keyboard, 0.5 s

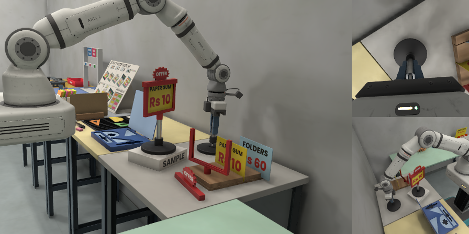R 163 341 1250, -1 100 0, 19 0 -98, 17. Base. Camera 423, 1 23 97, 100 -4 0

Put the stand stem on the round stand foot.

> f9 x16
